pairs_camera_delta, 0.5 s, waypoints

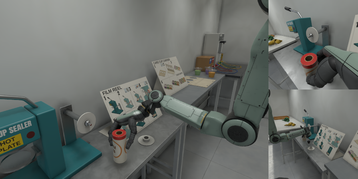R -60 233 680, -20 90 -39, -95 -8 29, 49, tips 19 22 149, 27 91 150, 5 90 149, -16 84 145. Base. Camera 1297, -1 -95 -32

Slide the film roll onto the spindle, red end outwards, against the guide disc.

position x=-9 y=-24 z=-39 rotation rx=+24.3 ry=-16.6 rz=+2.6 grip=-15 thumb thumb_x=+3 thumb_y=+26 thumb_z=-6 index index_x=+0 index_y=-19 index_z=-4 middle middle_x=+0 middle_y=-9 middle_z=-2 ring ring_x=+0 ring_y=+0 ring_z=+0
